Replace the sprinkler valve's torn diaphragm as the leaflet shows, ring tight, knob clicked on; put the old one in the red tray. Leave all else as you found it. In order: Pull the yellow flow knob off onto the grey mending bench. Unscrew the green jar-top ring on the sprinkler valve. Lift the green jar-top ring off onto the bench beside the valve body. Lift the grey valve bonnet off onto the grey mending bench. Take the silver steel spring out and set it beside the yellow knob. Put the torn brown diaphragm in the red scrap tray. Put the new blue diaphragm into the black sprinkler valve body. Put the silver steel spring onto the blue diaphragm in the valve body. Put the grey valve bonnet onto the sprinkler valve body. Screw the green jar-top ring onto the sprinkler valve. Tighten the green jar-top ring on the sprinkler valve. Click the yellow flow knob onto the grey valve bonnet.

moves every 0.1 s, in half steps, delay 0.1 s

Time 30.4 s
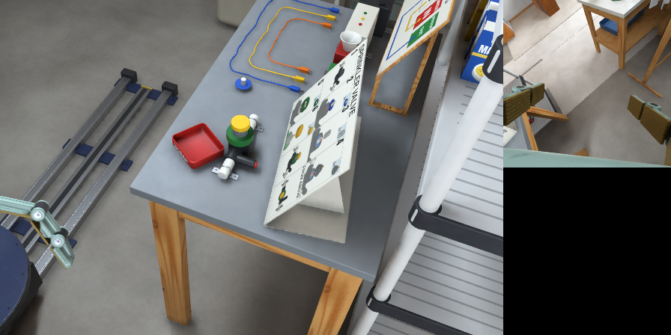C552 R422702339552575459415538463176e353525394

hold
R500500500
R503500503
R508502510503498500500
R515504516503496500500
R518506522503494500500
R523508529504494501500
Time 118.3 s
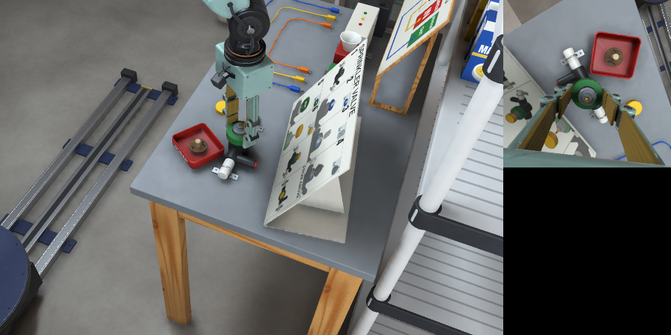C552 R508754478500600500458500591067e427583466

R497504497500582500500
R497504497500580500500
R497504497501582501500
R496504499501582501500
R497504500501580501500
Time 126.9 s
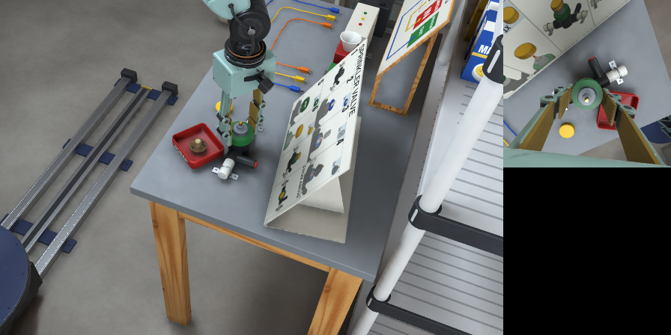C552 R508754478500600500409500459066e428584466

R500502497500580500500
R500502497500580500500
R499502499500580500500
R499502499499580499500
R499502499500580500500
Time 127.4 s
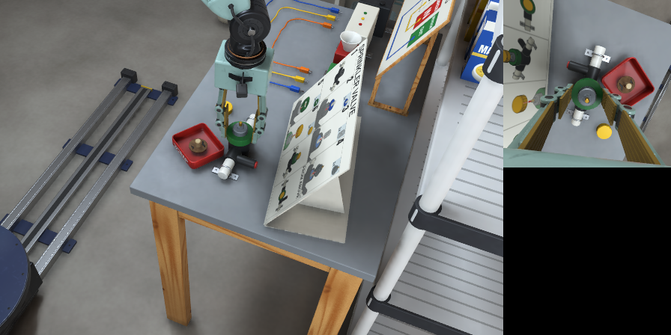C552 R508754478500600500407500536066e428584466

R497502497500580500500
R497500497499580499500
R497500497500580500500
R497500497499580499500
R497500497499580499500
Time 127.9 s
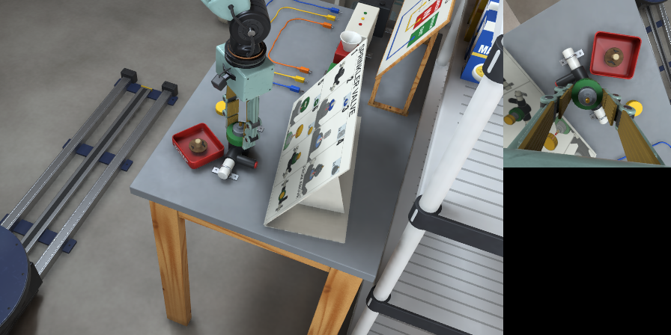C552 R508754478500600500458500591066e428584466

R499500499499582499500
R499500499499580499500
R499500499500580500500
R499500499499580501500
R497500500499580501500
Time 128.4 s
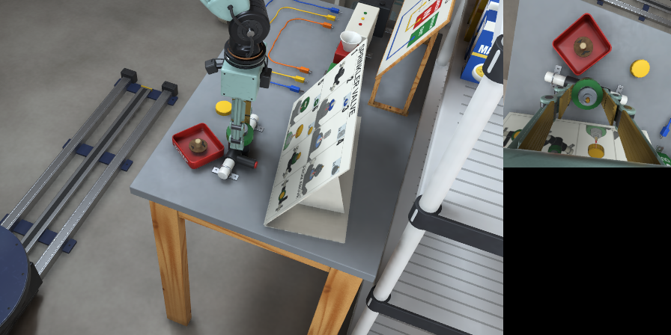C552 R508755478500600500535499594066e428584466

R497500500499580501500
R497500500499578501500
R497500500499578501500
R497500500499580501500
R497498500499580501500
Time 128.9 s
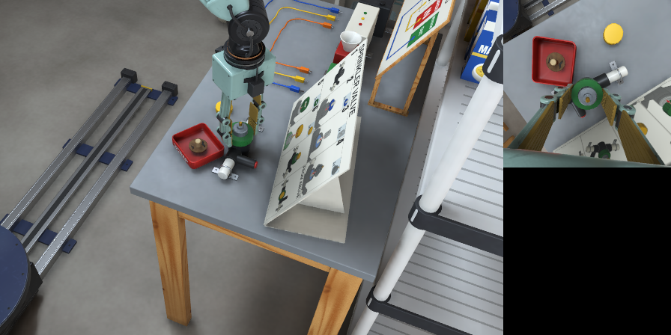C552 R508755478500600500591499542066e428584466

R497498500499580501500
R499498501500580500500
R499498501500580500500
R500498500500580500500
R500498500501580501500
